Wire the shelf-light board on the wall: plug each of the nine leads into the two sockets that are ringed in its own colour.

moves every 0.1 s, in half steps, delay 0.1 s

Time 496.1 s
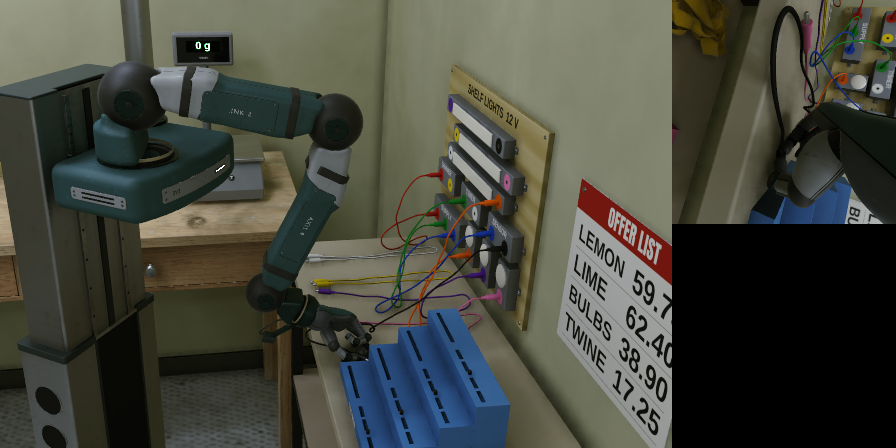C524 R517711565561561451563500578001t518533607i519555609m506544567e501593570

Rt503520487i506477481m500500497
Rm500500497
Rt503522486i506475480m500501498
hold
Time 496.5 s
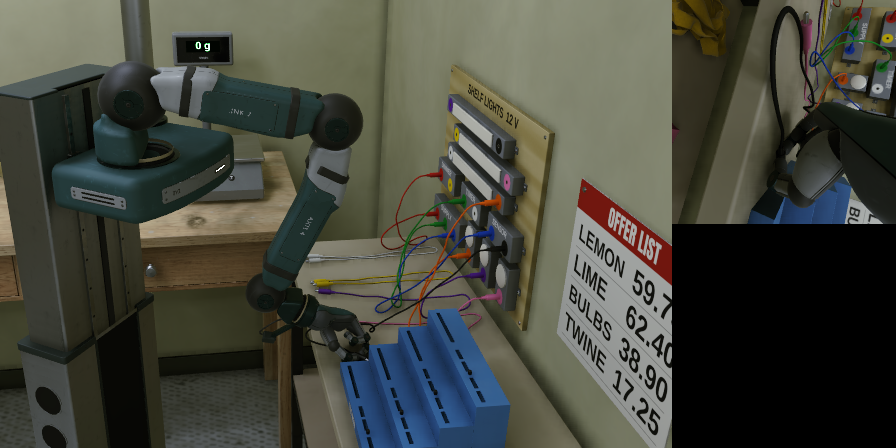C524 R517711565562561451563500578001t518533607i519555609m507544564e501593570

hold
R500486500
R499466502i506476480m500501499
R499450508500498500500t501520487i505478482
R498448514500496500500t500516489i505481485m500501498
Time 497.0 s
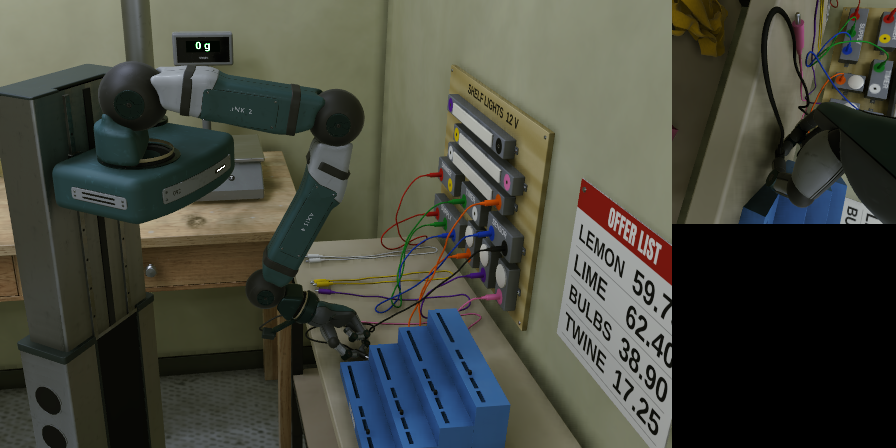C524 R517707566562562451562500578002t519533608i519554610m506545563e501587571

R498458516500494500500t499512492i503484488m500501498
R497472512t499509494i503486490m500500499
R500484506
R499494502t499508495m500499501
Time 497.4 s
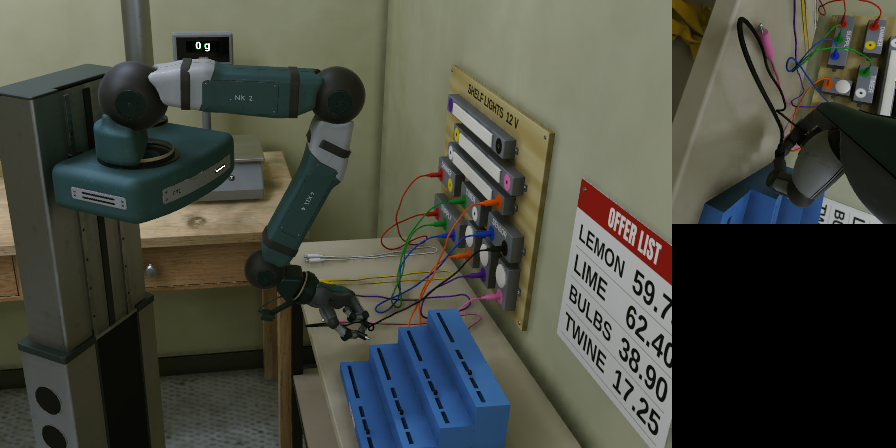C524 R517699569563562453560500580002t518533607i519554610m506546561e501581573

hold
hold
R501476507500498500500
R504450517497494501500t499507495i502488491
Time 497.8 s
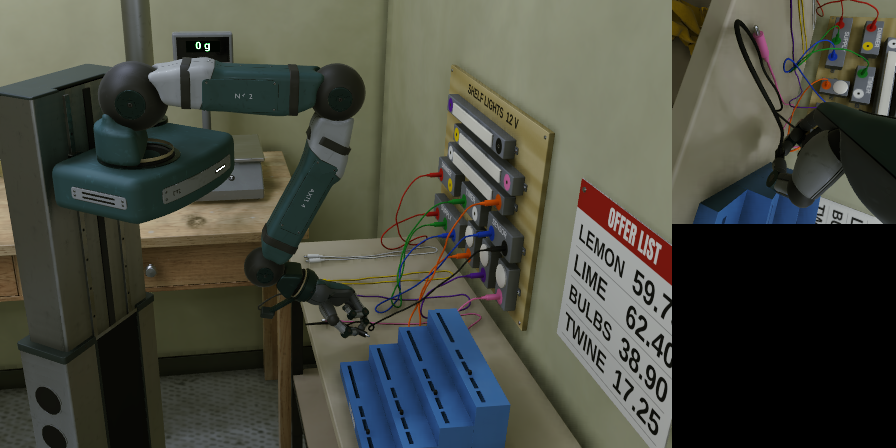C524 R517698569563562453560500580002t518533607i519554610m507545562e501579574

R517426528491486505500t499506496i502488492
R533412537484480509500
R547404543478476511500i501489492
R554402543476474512500t500507496i501488491
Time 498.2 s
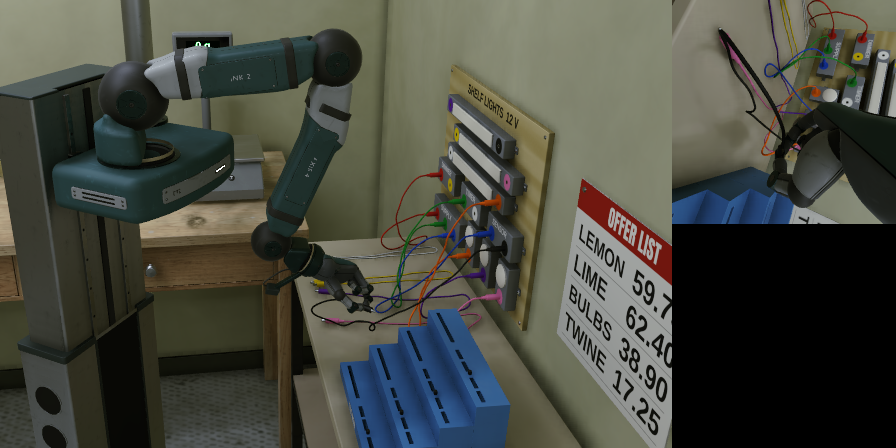C524 R521682576565561455551509586002t518533607i520554610m507545562e496556578

R557400545474474511500t500508495i502486490
R557398545474474511500t500510494i503485489
R557400547476474512500t500511493i504484488
R555400546476474512500t500512493i504483487
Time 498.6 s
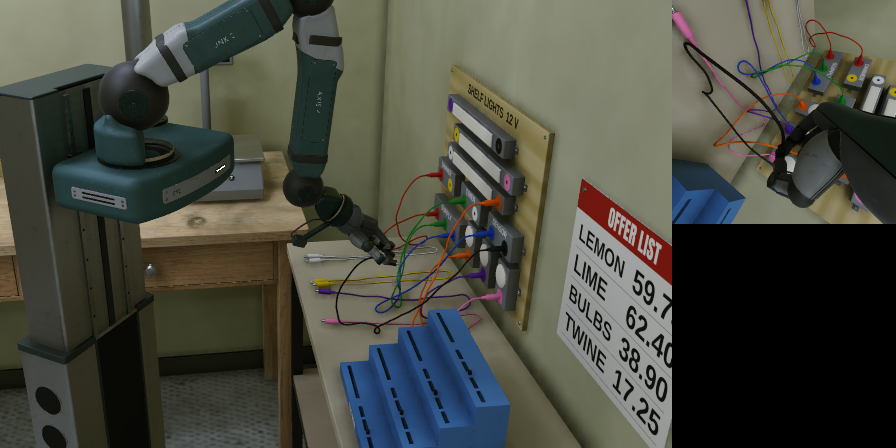C524 R533662585569557456533529590002t518533607i519554610m507545562e482529580

R555400546476472512500t501513492i504482486
R556400544476474512500i504483487
R557400545476474512500
R557402545476472512500
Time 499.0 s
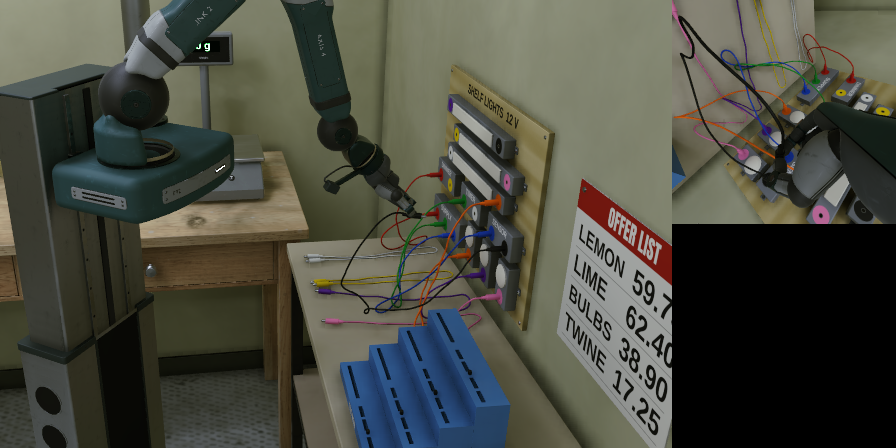C524 R545641594573556460513546588002t518533607i519554610m507545562e468515579

R555402546478472511500
R556406544478474511500
R562422540481478510500
R568442534486484507500
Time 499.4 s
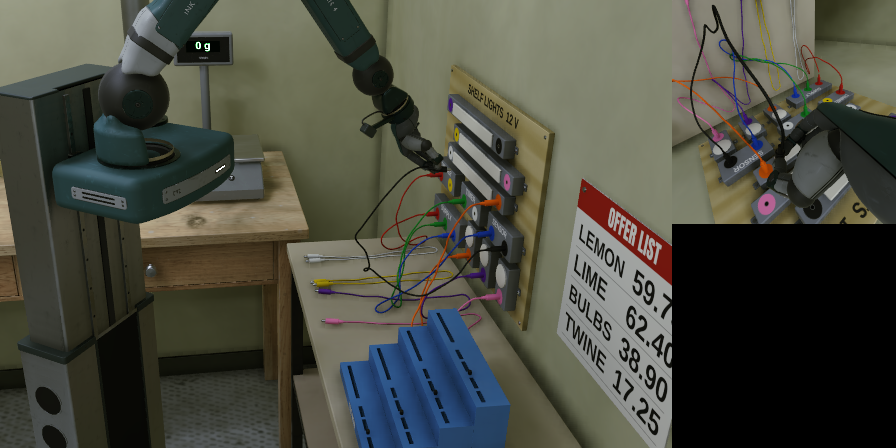C524 R557621604576555465492560579002t518533607i519554610m507545562e462511579

R568474525492492503500
R564498517
R550508509
R535508505t500511494i504484488
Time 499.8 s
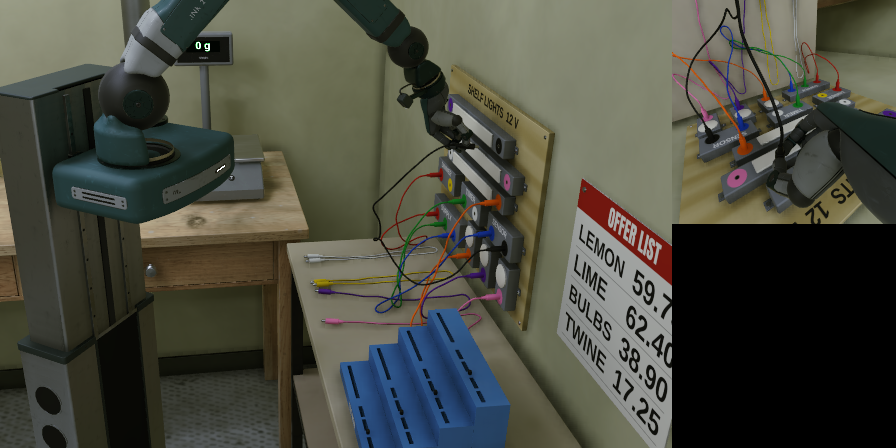C524 R570616609576555467487564576002t518533607i519554610m507545562e469517582

R516504502t499510494
R504502500500500500500t499505496i503488491
Rt498504497i502489492
hold
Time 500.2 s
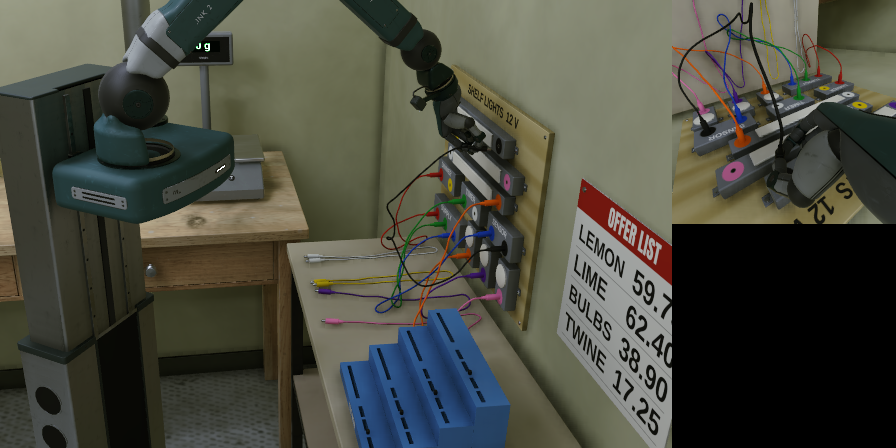C524 R574617609576555467487564576002t518533607i519554610m507545562e471518582

Ri502489492
Ri499490493
hold
hold
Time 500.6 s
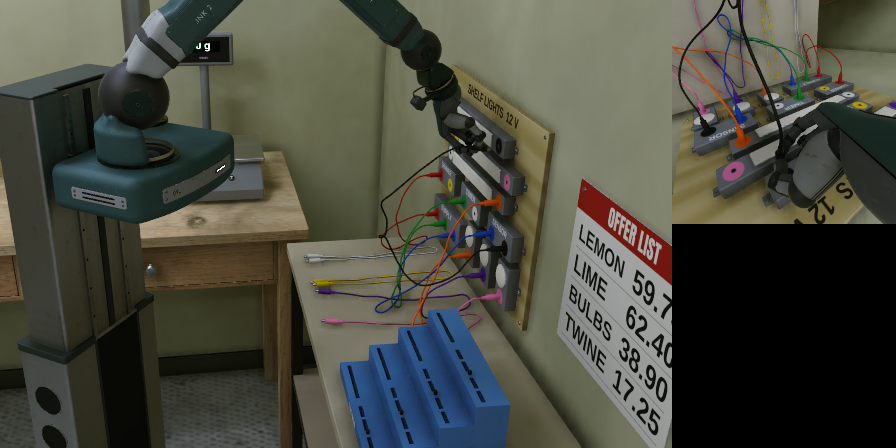C524 R574617609576555467487564576002t516533607i519554609m507545562e471518582

hold
R506498502500496489500
R511498504501492477500
R511498504501490477500
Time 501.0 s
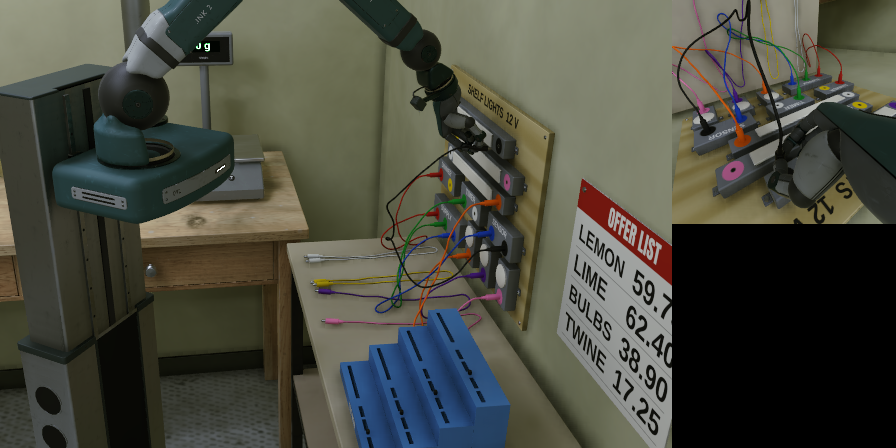C524 R575617610580552468488564576002t516533608i519554609m507545562e470518582

R509498504501492481500
R509500504500496489500
R510500502
R512500503
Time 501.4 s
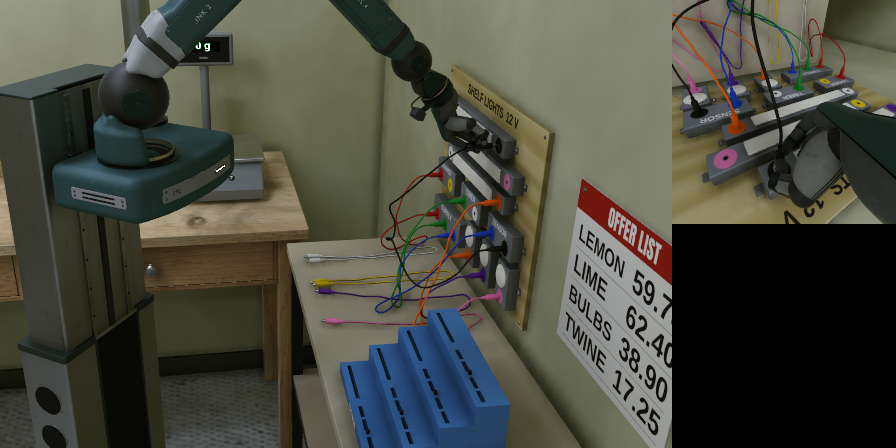C524 R577616611586542472493565575002t516533608i519554609m507545562e471518582

R512498503
R510500502
R511500500t501506497i503488492
Rt501507495i503487491
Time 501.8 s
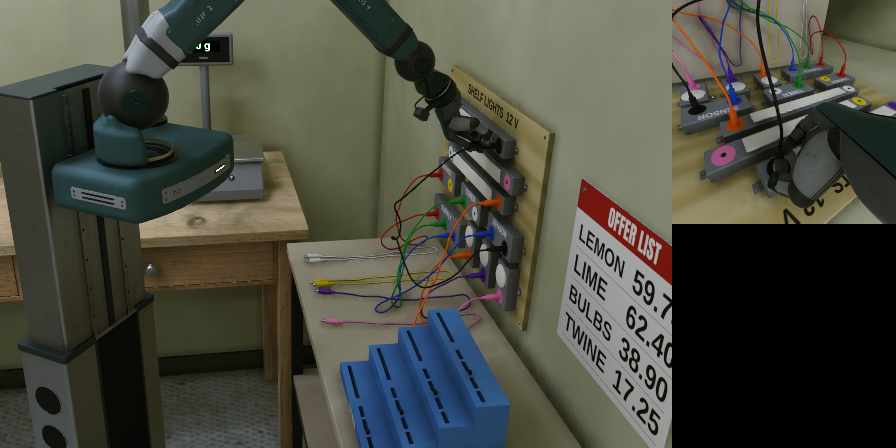C524 R578616611586542472493565575002t517533607i519554609m507545562e472519583

Rt500509495i503486491
Rt500511493i503486491
Rt500513492i503485490
R504500501t500514491
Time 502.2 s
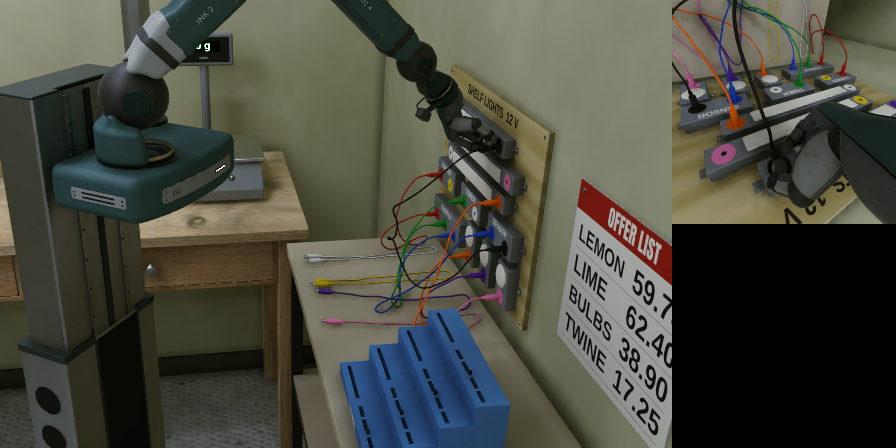C524 R579616611586542472493565575001t517532608i519552608m507545562e472520583

hold
hold
hold
hold
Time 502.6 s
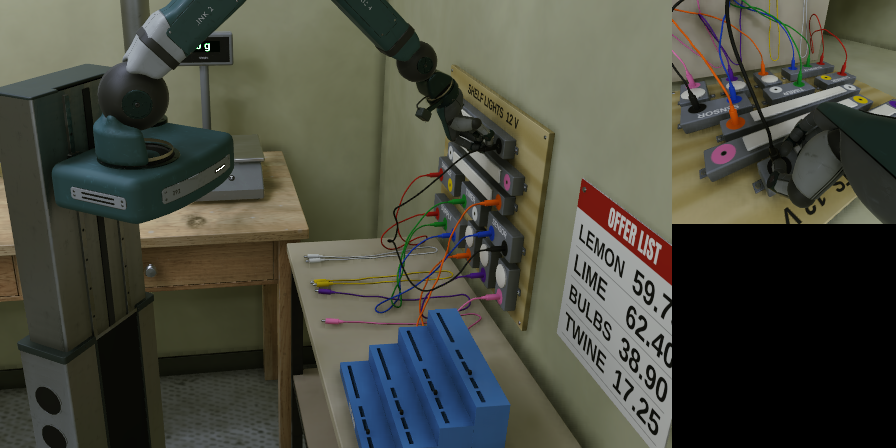C524 R579616611586542472493565575001t517532608i519552608m507545562e472520583

R501498507
R502496512500498500500
hold
R501500503t502512493i501492496
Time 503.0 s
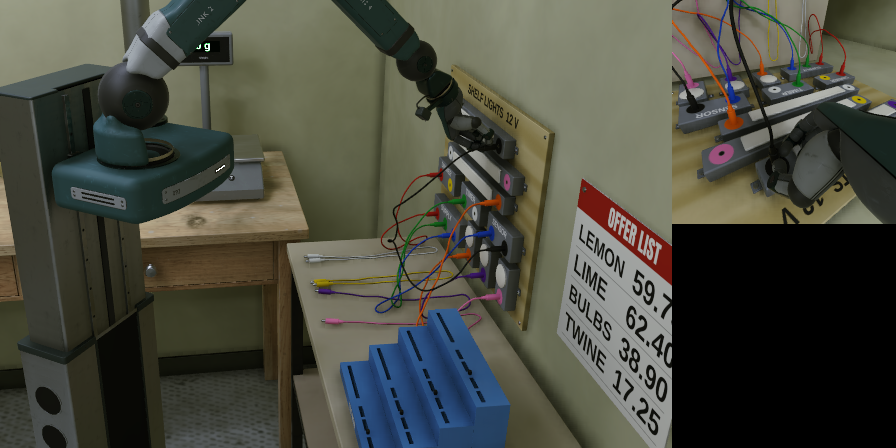C524 R579615612587542473492565575000t517537605i520547605m507545562e472520583

Rt503511495i502492495
R499500497t503512494i502491494
Rt503513494
hold
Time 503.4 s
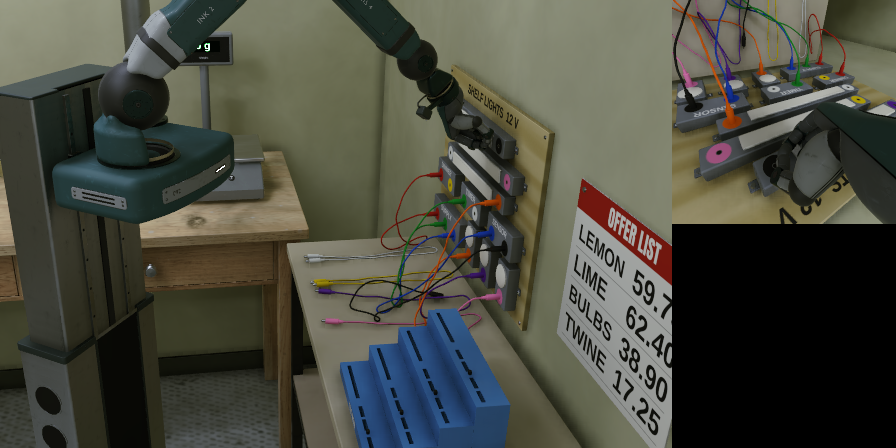C524 R579616612586542473492565575000t517538605i520548606m507545562e472520583

hold
Rt503513493
Rt502508495i501494495m500501498
R496500499t502505497i501497497
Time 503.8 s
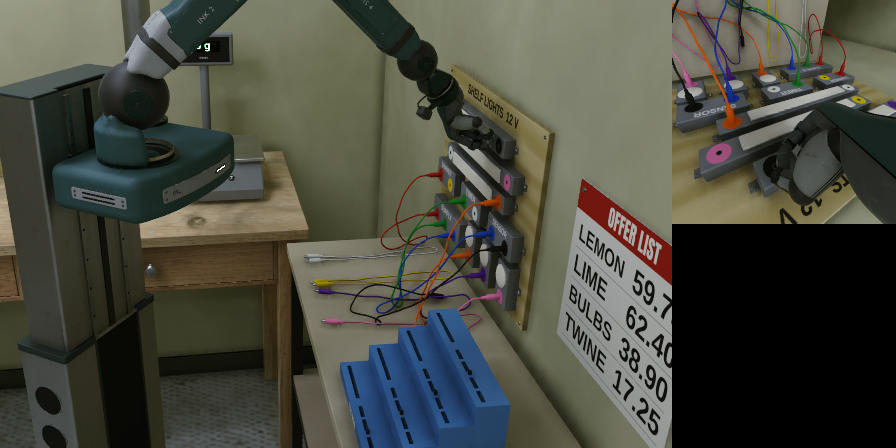C524 R579616612586542472492565575000t517539605i520548606m507545562e472520583

R475502497t501501498i500502499m500500501
R449502492500498500500t500492500i498512501m500497507
R423506488t500488501i497519502m500498512
R404514487502498501500t500487503i498518502m500499507
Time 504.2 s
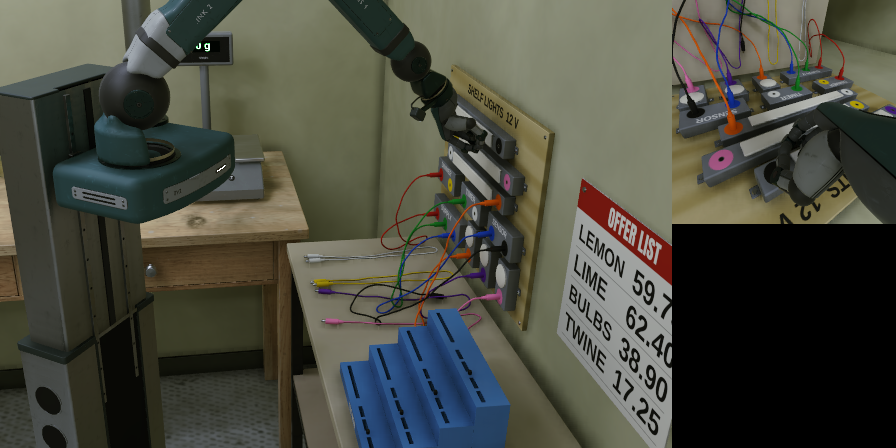C524 R573616611587542473492565575000t517536605i520555606m507544565e467515582

R401538495508504501500t500492501i498511501m500500506
R408564504516508504500i499504500m500500504
R424594517521514506500
R438610527526518506500i500499500
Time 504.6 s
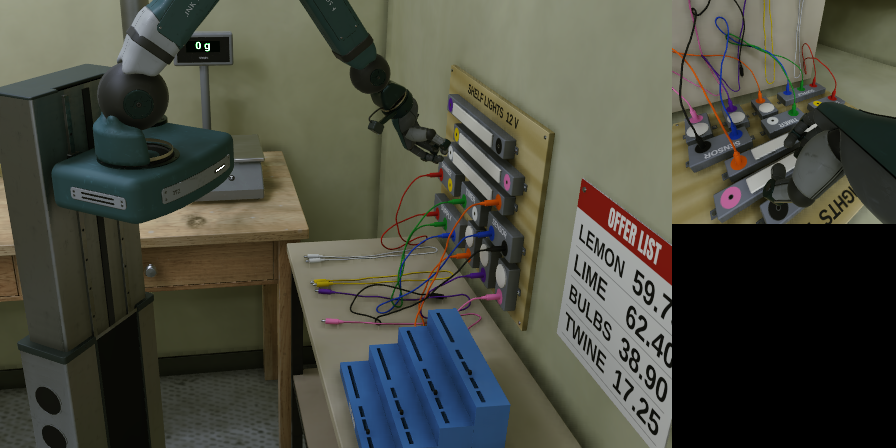C524 R553626611585545474493559580016t517525606i517569608m507543573e464513583

R444618531529520507500
R446620532529520507500
R447620535529518507500t500501501
R445622534529518509500
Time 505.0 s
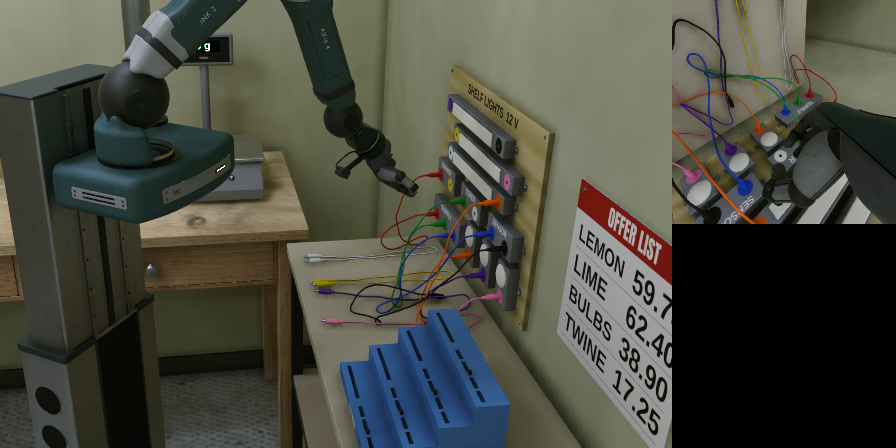C524 R542651616579555472503542591015t517525606i517568608m507543574e475527593

R448620533529516509500
R453616531527516509500
R465608527523512507500
R481602520515508506500
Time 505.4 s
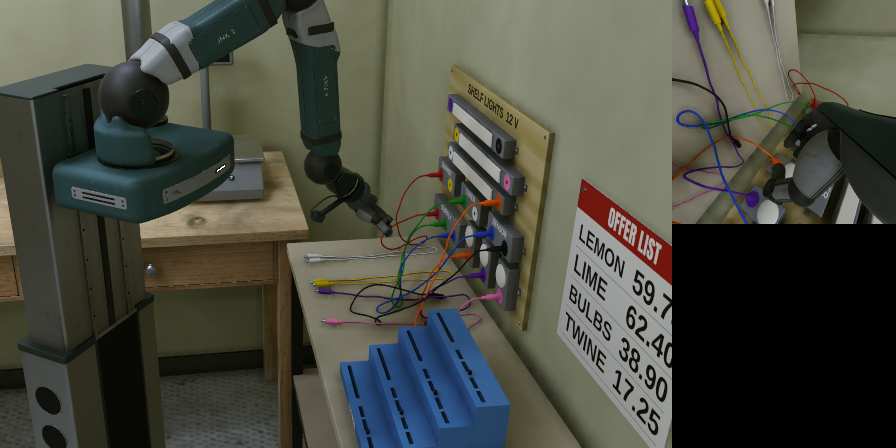C524 R532676622572565475512524596015t517526607i517568608m507543574e484547603

R497592514507504503500
R505582509504502501500
R509560506
R507538503
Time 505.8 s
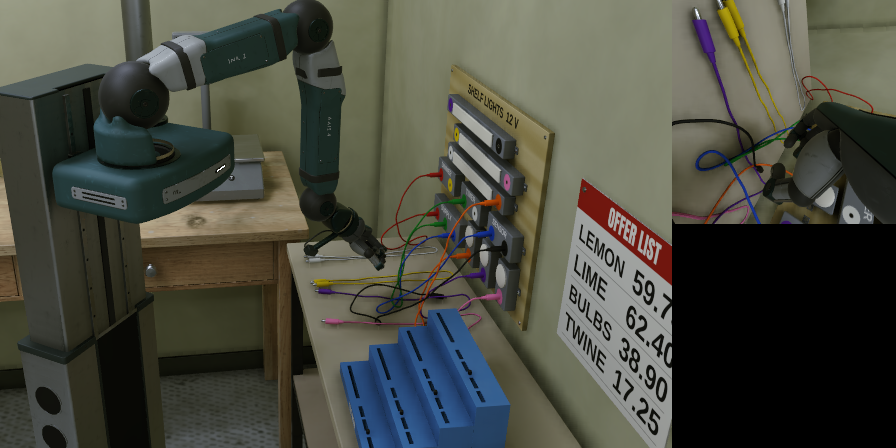C524 R531694625569568476515519597015t517526607i517568608m507543574e488563606

R503518503500500500500
R499506502
hold
hold
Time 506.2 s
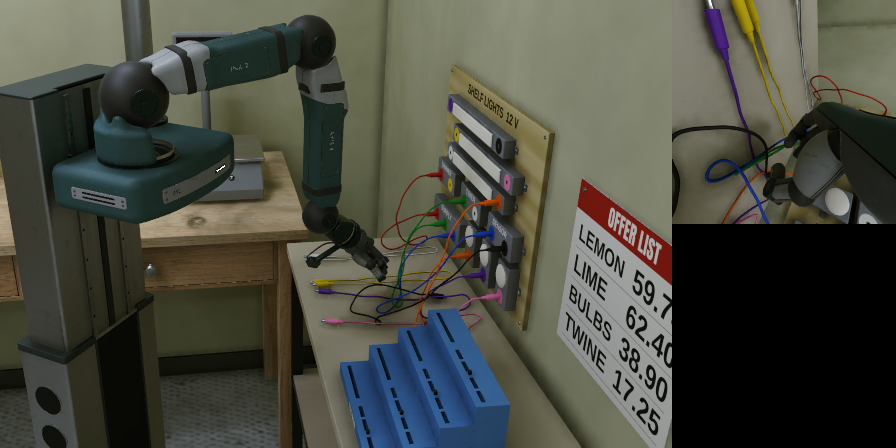C524 R532698625569568476515519597015t517526607i517568608m507543574e488566606

R500500500
hold
R503508499
R507522499
R509534499500502500500
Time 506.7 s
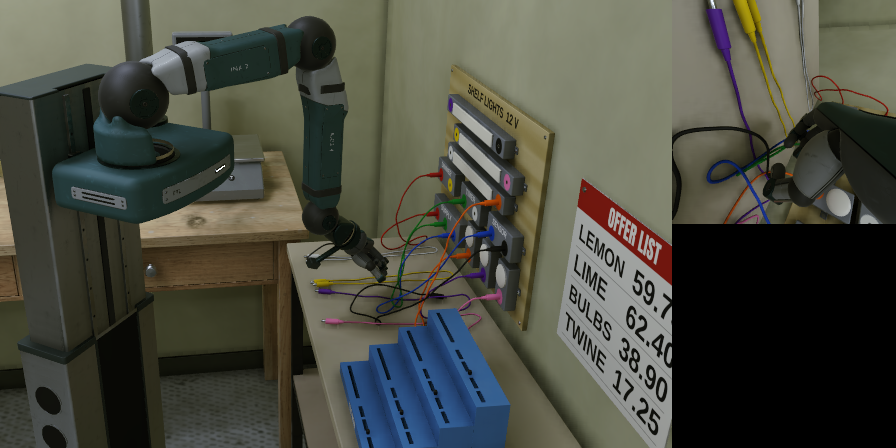C524 R533700625569568476515519597015t517526607i517568608m507543574e489568606

R509534499
R506526500
hold
hold
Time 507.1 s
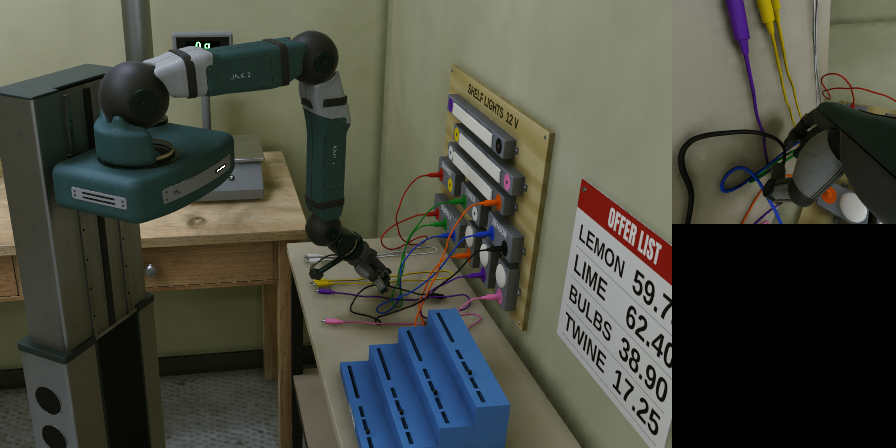C524 R534705625569568475516519597015t517526607i517568608m507543574e490573606

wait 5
R500498500t500505499i500495500
R501496498
Ri501495500
Ri501495500
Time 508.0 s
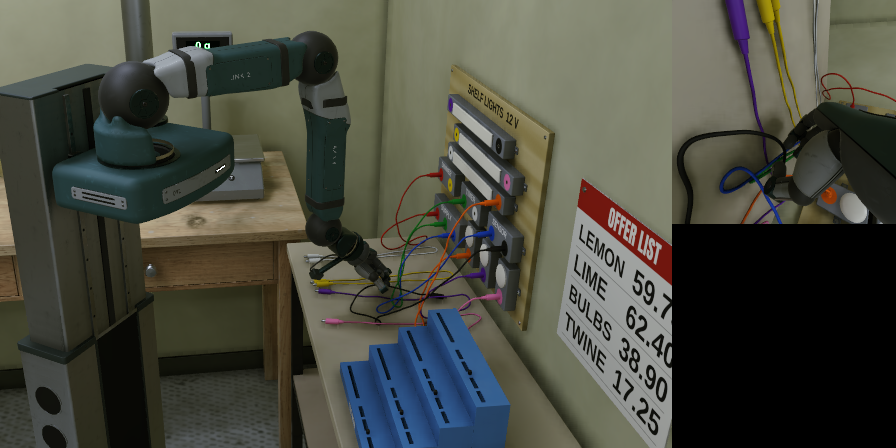C524 R534705625569568475516519597009t517530606i518564608m507543574e490573606

Ri501495500
Rt500501500i500495500
Rt500503500i500495500
Rt500504500i500495500
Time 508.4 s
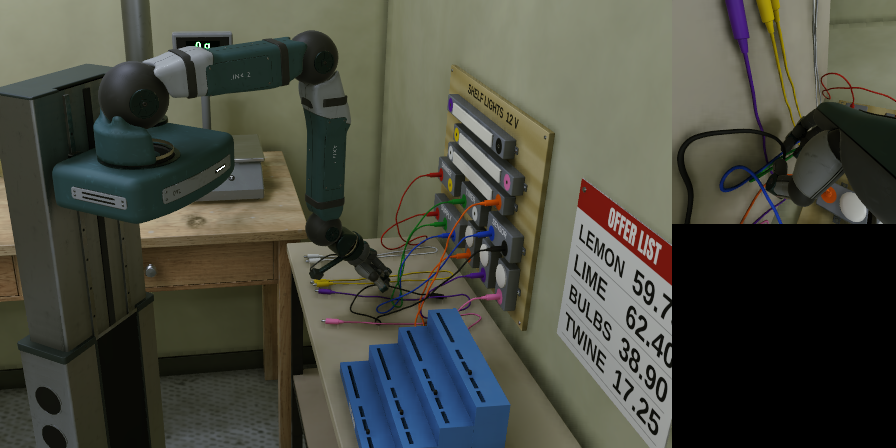C524 R534705625569568475516519597004t517532606i518558608m507543574e490573606

Rt501504500i501495500
Rt501503501i501495500
Rt500503500
Rt500503500i501495499
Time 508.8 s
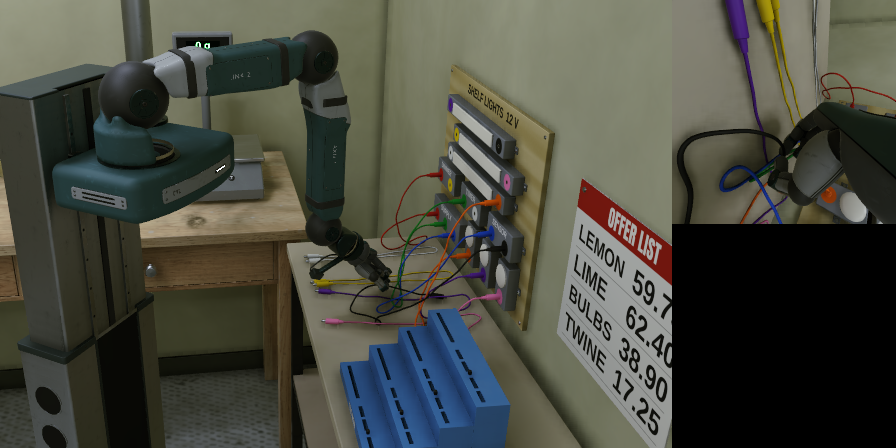C524 R534705625569568475516519597000t518536607i519553608m507543574e490573606

Rt500504500i501495498
Rt500505500
Rt500500499i500499499
Rt500504497i500495497m500500499
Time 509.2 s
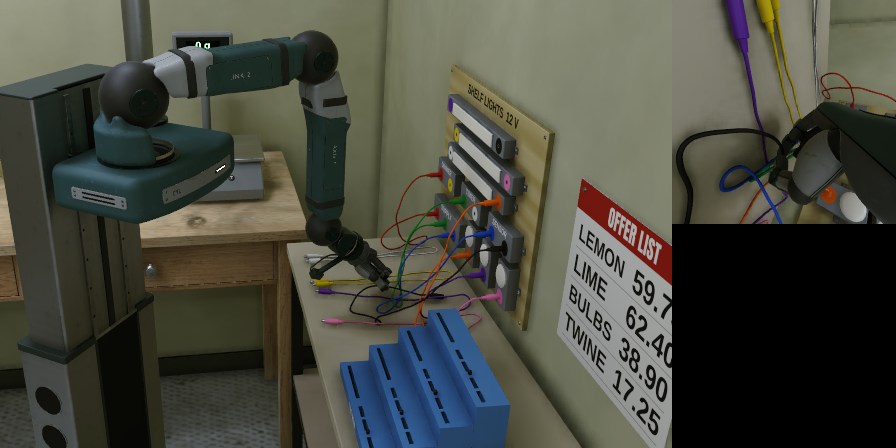C524 R534705625569568475516519597000t518538607i520551609m507543574e490573606

R496498499t501507496i501492495m500500497
R486492497t501510495i502490494
R477484497500498500500i502491494m500500497
R474482496m500500497
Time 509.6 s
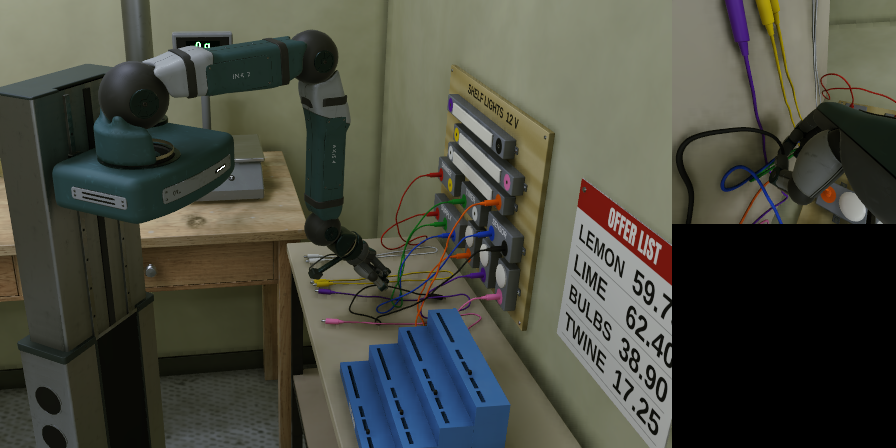C524 R532704624569568475516519597000t518538606i519550608m507543572e489571607

R476484495500498500500m500500497
R486492497m500500497
Rm500500497
Rm500500497
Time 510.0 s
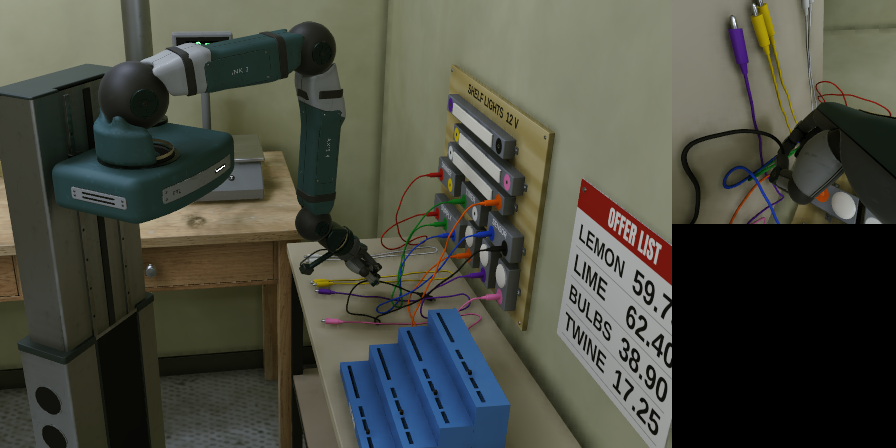C524 R528701624569568476515519597000t518538606i519550608m507544568e488569607

Rm500500497
R501496498m500500497
R507480499499500502500
R516462498496502505500m500501498
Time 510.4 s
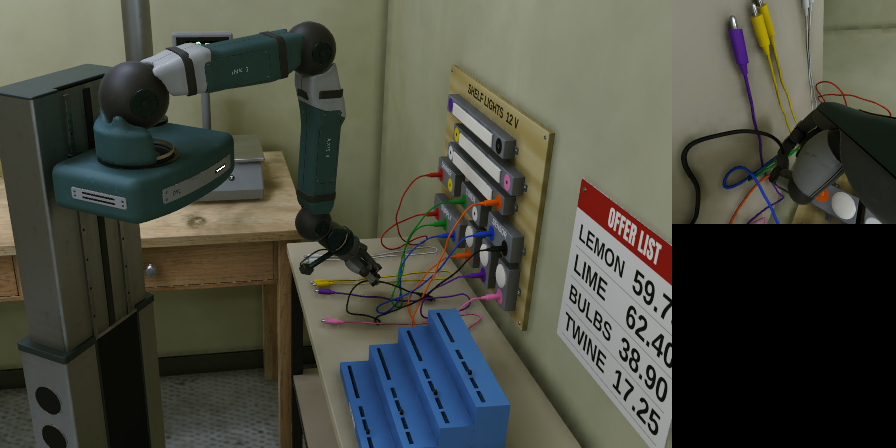C524 R529701624569568476515519597000t518538606i519550608m507544564e488567607

R521450496493500506500
R521446496493500506500
R519444497493500506500
R519444497493500506500
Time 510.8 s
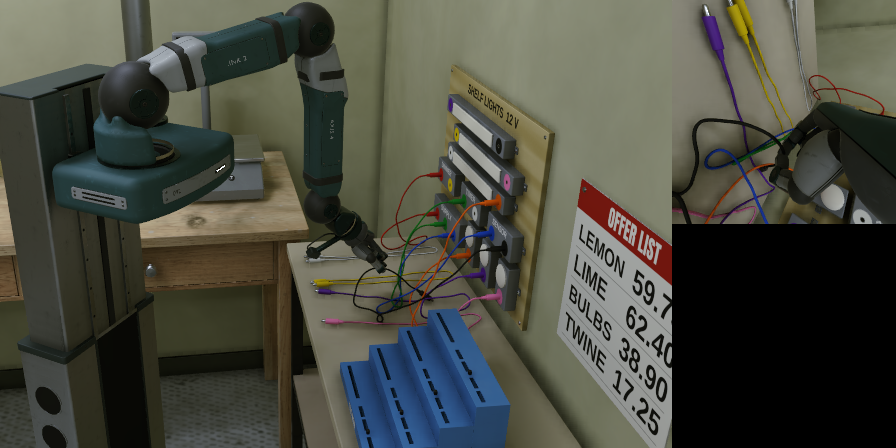C524 R533690623567569473514523596000t518538606i519550608m507545563e487555604

R515442495491498505500
R510442496492496503500
R503440497491496505500
R494442498491494505500
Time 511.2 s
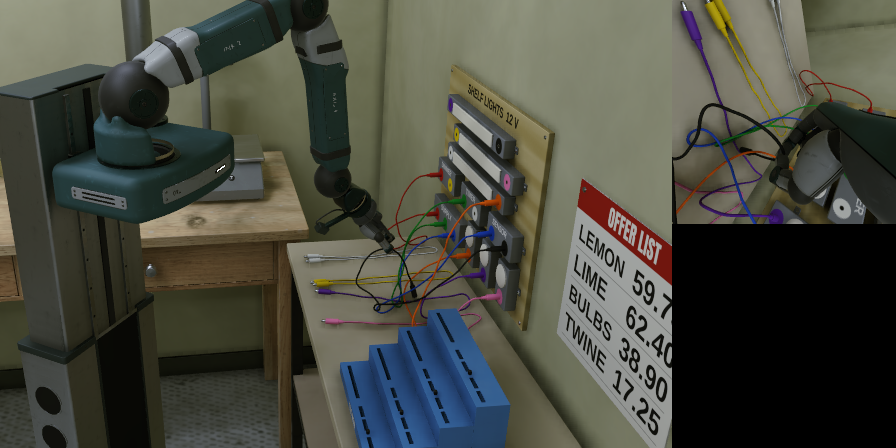C524 R535679623565570471511529595000t518539606i519549608m507545563e483543601

R474452496490490503500
R451466493488486502500
R434480493489482500500
R426492492490480498500
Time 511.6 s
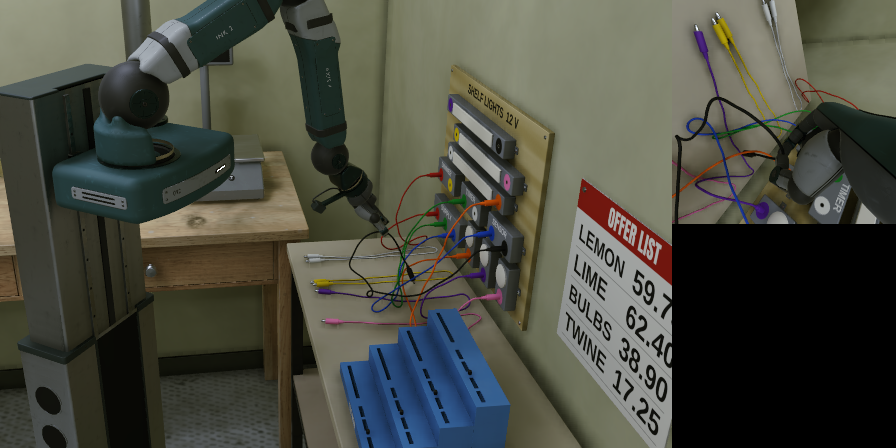C524 R528669622566569471503536593000t518539606i519549608m507545563e477534600

R424500491492480499500
R428502492492482499500
R444500495494486500500
R463500496496490499500
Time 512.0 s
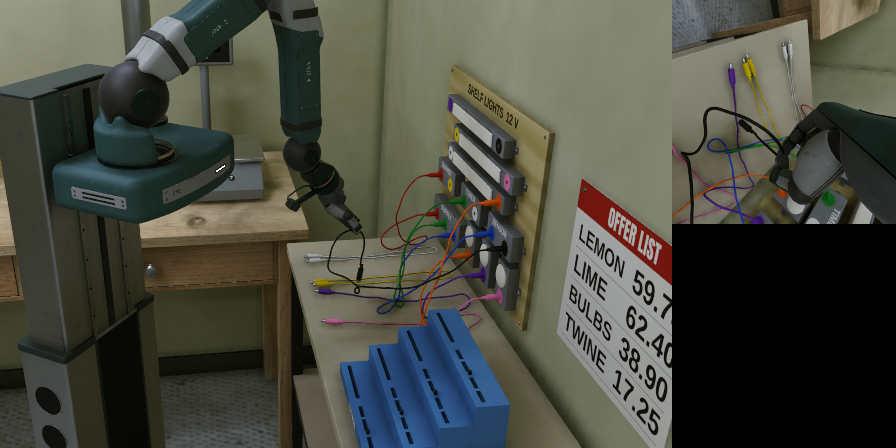C524 R513669620570567476491542590000t518539606i519549608m507545563e473532603

R481500499
hold
R500500500499500502500
hold
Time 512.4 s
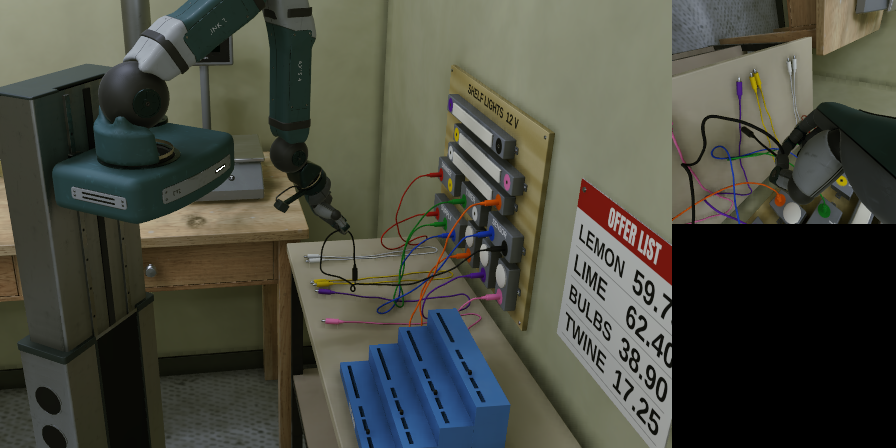C524 R510669620572566478488543590000t518539606i519549608m507545563e473531603

hold
hold
hold
hold
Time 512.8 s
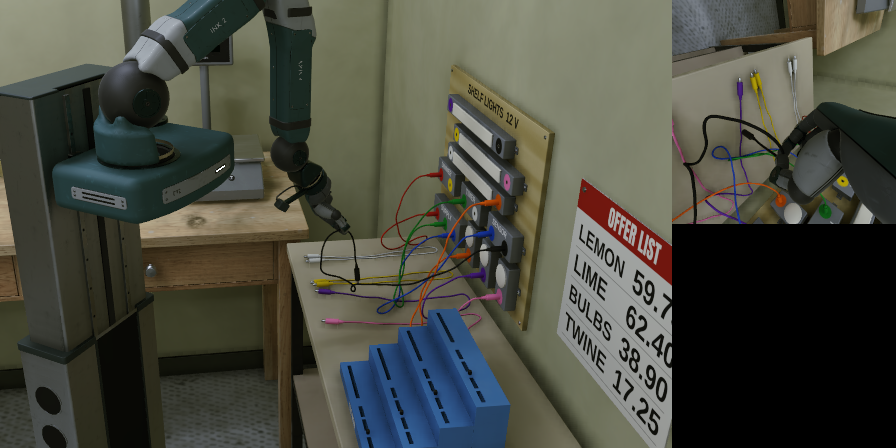C524 R510669620571566477488543589000t518539606i519549608m507545563e473531603

hold
hold
hold
hold
